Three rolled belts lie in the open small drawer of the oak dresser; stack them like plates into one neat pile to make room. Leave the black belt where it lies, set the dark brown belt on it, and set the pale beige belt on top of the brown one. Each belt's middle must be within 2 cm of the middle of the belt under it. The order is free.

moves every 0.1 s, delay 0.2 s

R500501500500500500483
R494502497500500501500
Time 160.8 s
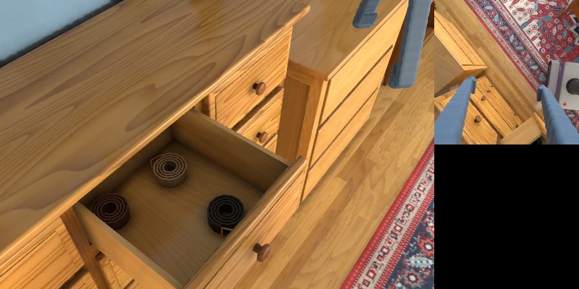C548 R585637437500600499510499401190e582492337

R486504493500500502471
R478506488500500503500
R471508484499500505482
R465509481499500506500
R461509479499500507482
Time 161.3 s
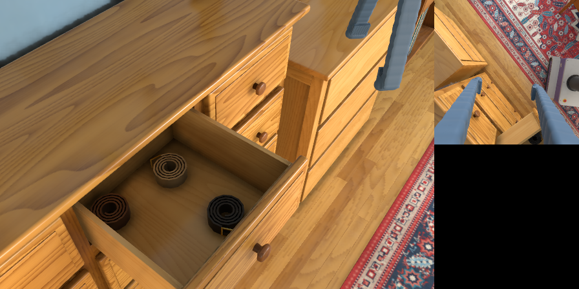C548 R578639433497600499510500401151e581491336

R457509476499500508500
R455510476499500509481
R454510475498500510500
R452509474498500510482
R451509474498500511500
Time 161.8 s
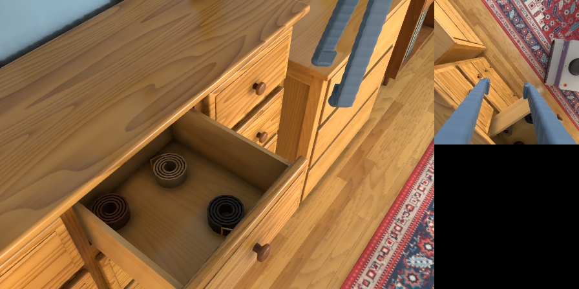C548 R555644421484599498510500401105e576486330

R452509473498500511500
R453509474498500511500
R452509474499500511500
R452510473499500511500
R453511473498500511500
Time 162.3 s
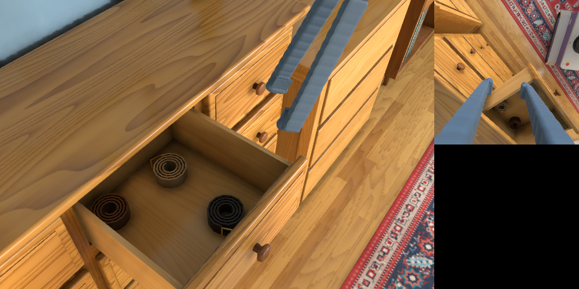C548 R528648408467594496510500400089e571483327

R453513475498501511500
R453515475498501511500
R455518475499501510500
R456522477499502509500
R456525478499503508500
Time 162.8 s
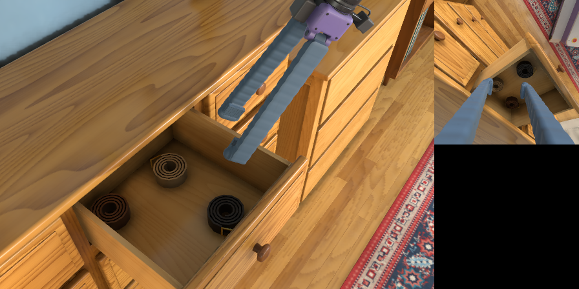C548 R502655394451587496509500400089e566483327

R457527480499503508500
R458528481500502507500
R459528483500502506500
R459526485500502505500
R461525488500502504500
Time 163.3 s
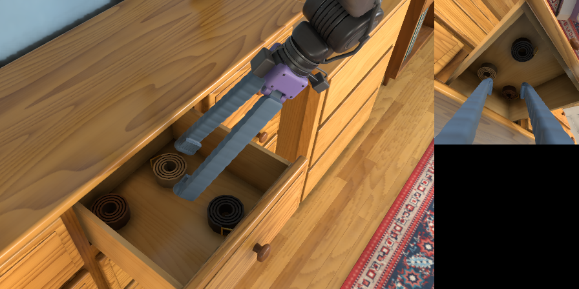C548 R478668383440580498504500400089e556490332

R465521490500501503500
R470517491500501503500
R477512494
R486508497
R492504499
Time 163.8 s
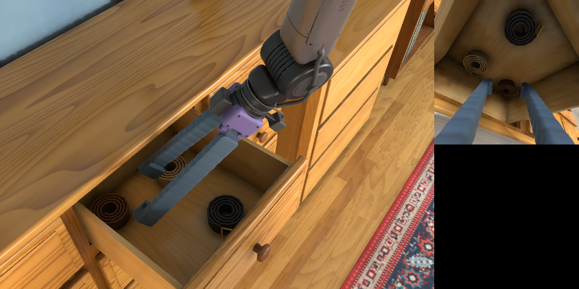C548 R459680377436577499501500400089e542499337

hold
hold
hold
hold
hold
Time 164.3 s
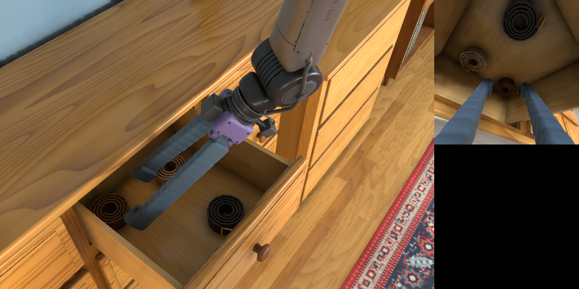C548 R456681377436577499501500400089e539501338

R501501500
R501502500
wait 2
R499501500
R494507500
R487514500
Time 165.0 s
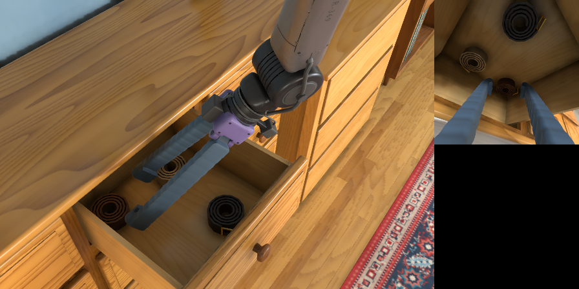C548 R456681377436577499501500400089e539502338

R480521500
R475525500
R476524499
R481519500
R489511500
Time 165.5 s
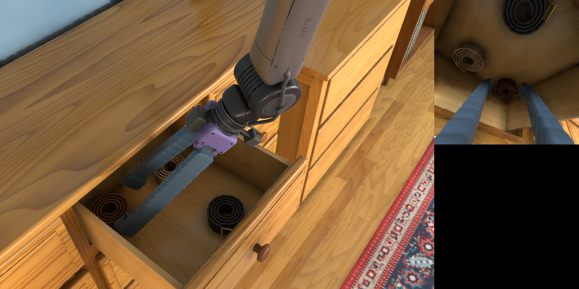C548 R448689377436577499502499400089e532509341

R495505501501500501465
R498502500
R499501500
hold
R500501500
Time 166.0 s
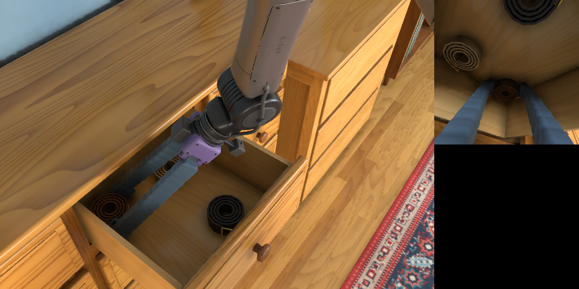C548 R443694377436577498502500400074e528514342

R505498499500497500500
R512495498500493500500
R525491498500487500500
R536489500500483500500
R546488502500481500500
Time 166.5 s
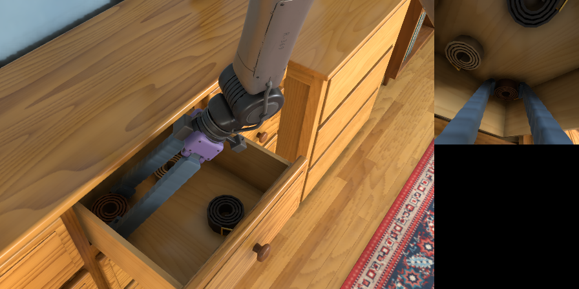C548 R444693377436577496507500400074e530513343

R552489502500480500500
R555489502500481500500
R556489502500481500500
R557490501499481499500
R556493502499482499500
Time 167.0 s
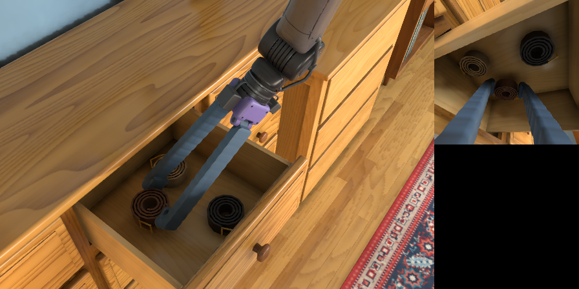C548 R469687377441576475540501408074e547514349

R550497502500482499500
R542501501500482499500
R530503500500483499500
R518503500500486499500
R509503499500492499500
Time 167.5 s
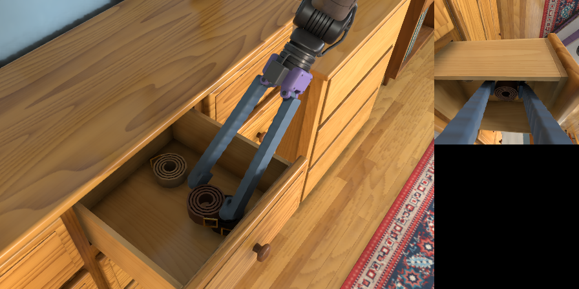C548 R496683377453576456568500427074e558520355

hold
hold
hold
hold
hold
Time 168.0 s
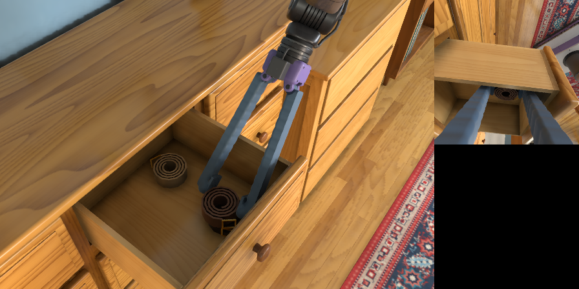C548 R501684377459577450577500436074e557524357

hold
R499500500
hold
hold
hold
R501504501
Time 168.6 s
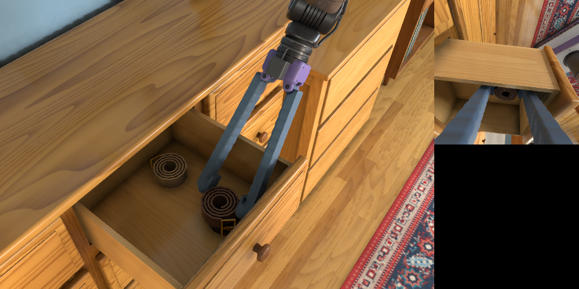C548 R501684377459577450577500436074e557524357

R502507501
R502507501
R501505501500500500511
hold
hold
hold
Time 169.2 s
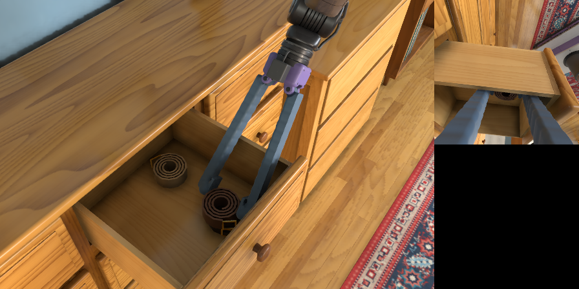C548 R502686377459576450577499436076e557526359

R500500500501500500500
R502495503502504499500
R503488505504509497500
R503481509505514496500
R500477512504517496511
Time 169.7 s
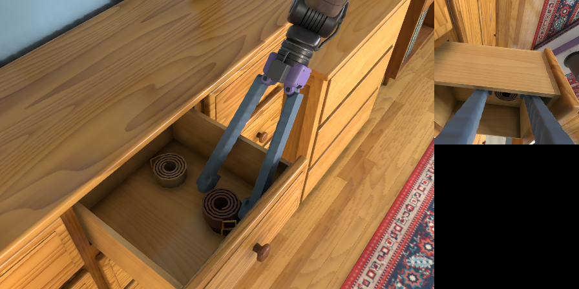C548 R502686378459577452576500435085e558524357

R494480513502518497500
R488486513501518497500
R481494513501518497500
R477498514501519498500
R475502514501519498500
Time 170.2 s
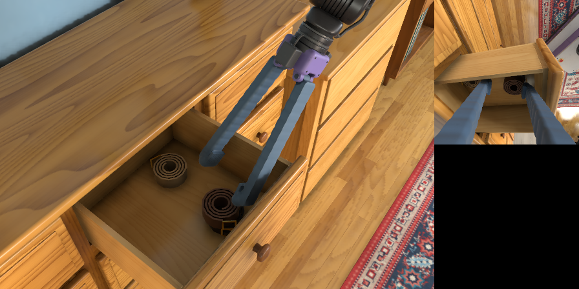C548 R500675384452583471552500415096e561506347

R474504514501519498500
R472508514501519498500
R473510514501519497500
R476513514501519497500
R478514514501519497500
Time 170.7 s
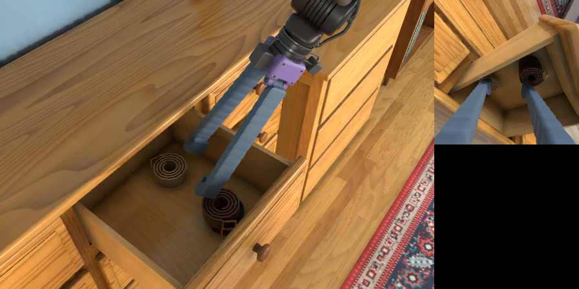C548 R486676392449585490519499402096e554500341

R482514513501519497500
R485512513501519497500
R490508512500519496500
R495505510500517495500
R498501506500510497500
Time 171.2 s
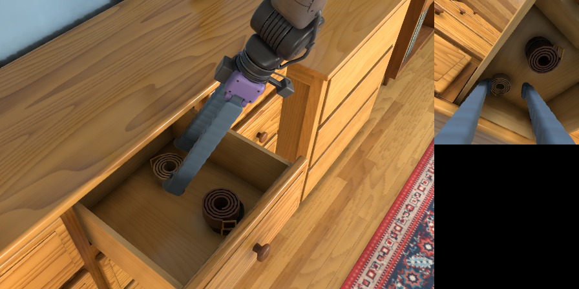C548 R475683400454589507483499401096e543499337

R500500502
R501501501500501500500
hold
hold
hold
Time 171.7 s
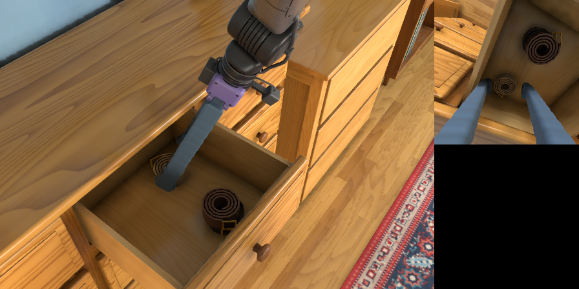C548 R474684403460591514467500406096e538498334

hold
hold
R501501499
R502501499
R501501500
hold
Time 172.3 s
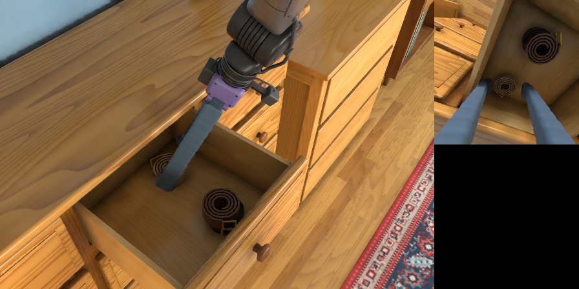C548 R474684402460591514467500406096e538498334

hold
R498507501500500500497
R495513503
R493517505
R492517505
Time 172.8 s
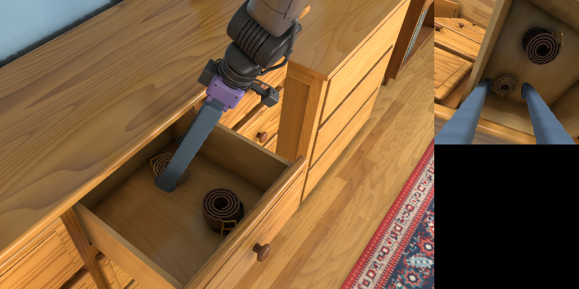C548 R473686403460591514467500406093e537499335

R493517504
R493515503
R495510502
R497506501501500500461
R499502501
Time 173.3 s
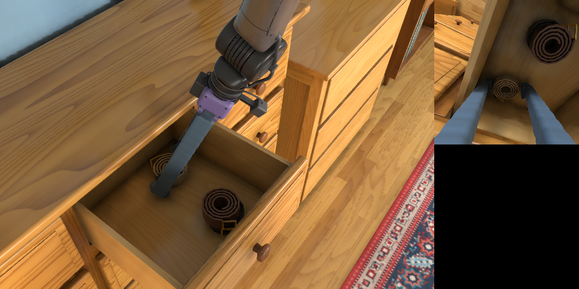C548 R469694405460591514467500406093e534506339

R499499500
hold
R501499500
R504496497
R508491494
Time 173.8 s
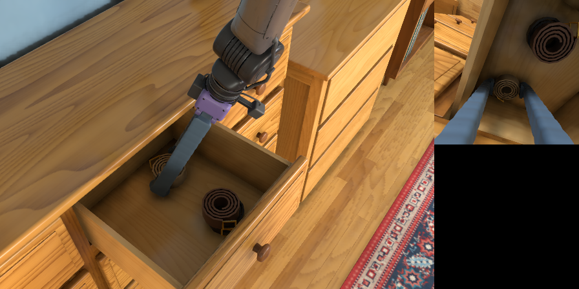C548 R468695405461591514467500406080e533507339

R512483489500499500500
R516477486499499500500
R520474482499498500500
R524473479
R526476475499497500500
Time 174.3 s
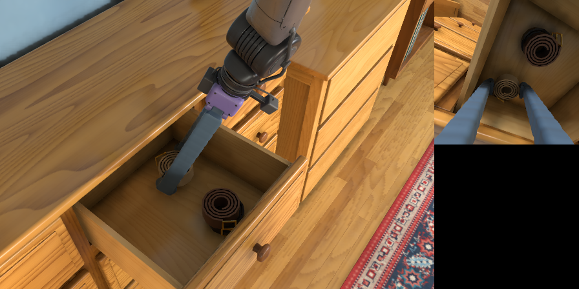C548 R474686400460591514468501405080e537500335

R529480472
R531488470498497499500
R532495468498497499500
R530501470499497499500
R527505473
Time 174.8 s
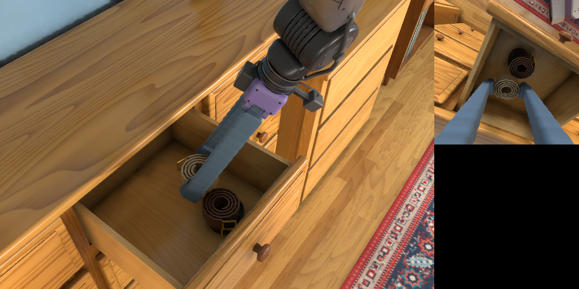C548 R489675386459590513472501404080e548485325

R520506479499498499500
R512506487
R505504494
hold
R500501499
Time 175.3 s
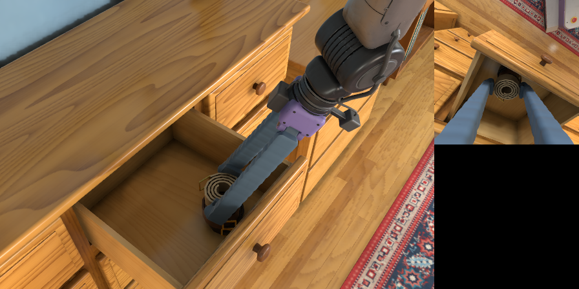C548 R500676375459591511475500403080e554482323

hold
R501502500
R502505500
R503508499
R502507499
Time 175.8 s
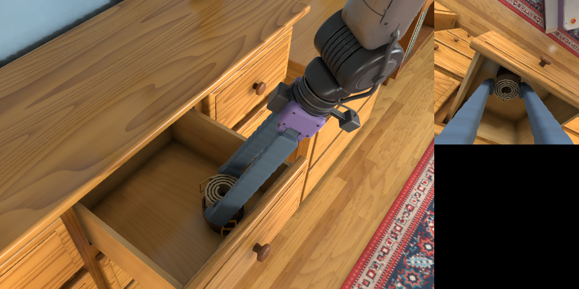C548 R500677375459591511475500403080e554482323

R501504500500500500517
R501502500
hold
hold
R500500499
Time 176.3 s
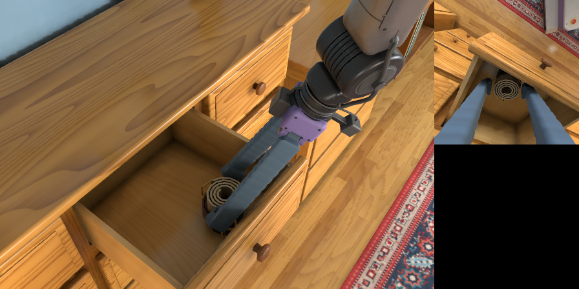C548 R501679375459591511475500403097e554483325

R500494499
R501486500
R503475499
R505465498
R505458494
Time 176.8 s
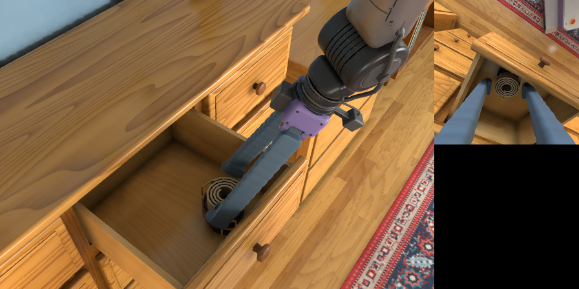C548 R501674374459591511475500403097e555481322

R504456491
R502457489
R502460489
R501469489
R500478492
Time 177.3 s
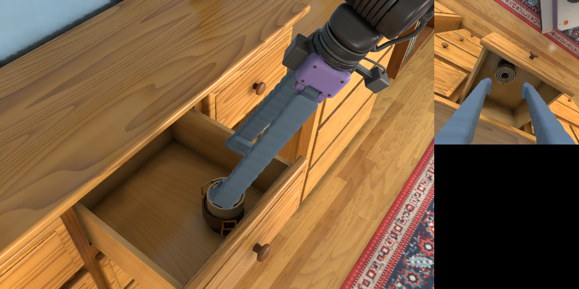C548 R503651370459591511475501403097e560467303

R500489496
hold
hold
hold
hold
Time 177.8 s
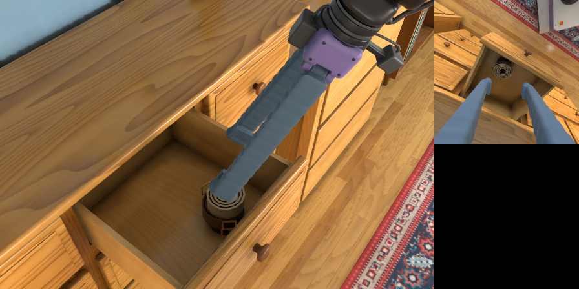C548 R503643367460591511475500403097e563461293

R500501500
R499501500
hold
hold
R500501500
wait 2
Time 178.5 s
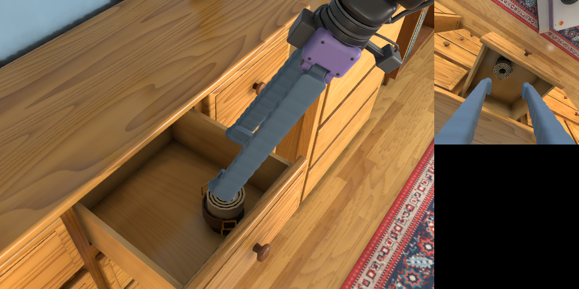C548 R503643368459591511475500403097e563461293

hold
hold
hold
hold
hold
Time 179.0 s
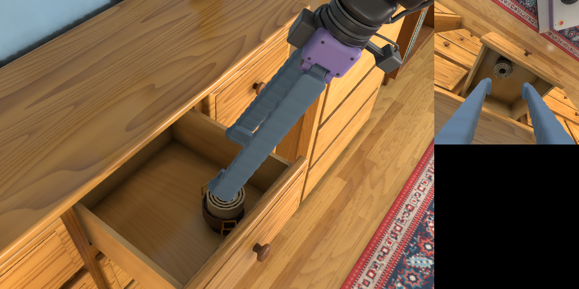C548 R503642368459591511475500403097e563461293

done
